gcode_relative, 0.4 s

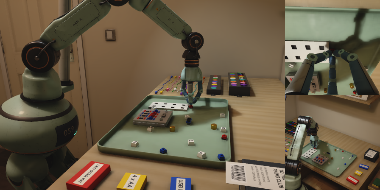R 512 246 39, 0 0 -100, 88 -47 0, 5, tips 0 -10 147, 10 6 147, -10 6 147. Base. Camera 644 -768 352, -32 91 -27, 95 32 -4

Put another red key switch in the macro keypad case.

G91 G1 X-0.1 Y0.1 Z-6.7 A0.0 B0.0 C0.0 S0.0
M100 (thumb) 0.0 2.8 0.1
M100 (index) -3.8 -1.9 -1.5
M100 (middle) 2.9 -2.2 -1.5
